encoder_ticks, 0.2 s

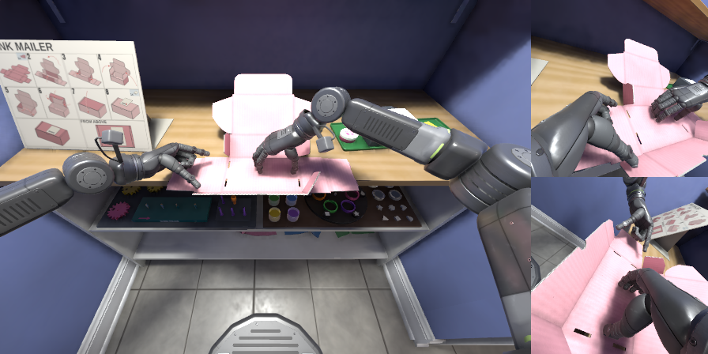R joints 93 31 -81 86 105 -63 -35, 531 -30 866, 1 1 -100, 7 100 1, 79, tips 15 0 124, 21 93 125, 5 94 125, -12 95 122, -28 96 107. L joints 73 72 -72 114 95 -24 52, 509 173 896, 0 -84 -55, -100 0 0, 70, tips 15 11 123, 15 -105 124, 6 -44 74, -10 -40 66, -21 -39 60. Torso joints 187. Base. Head 0 40. Camera 154 2 1267, 66 0 -75, 0 -100 0
3111,2395,1123,3026,3242,1326,1648,79,15,0,124,21,93,125,5,94,125,-12,95,122,-28,96,107,2880,2864,1224,3347,3128,1778,2639,70,15,11,123,15,-105,124,6,-44,74,-10,-40,66,-21,-39,60,187,0,0,2048,2049,2503

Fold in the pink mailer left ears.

3103,2395,1118,3022,3239,1327,1644,77,15,1,124,21,93,125,4,94,126,-13,95,122,-28,96,106,2880,2930,1219,3407,3068,1744,2661,70,15,11,124,15,-105,123,6,-44,74,-10,-40,66,-20,-39,60,187,0,0,2048,2049,2503
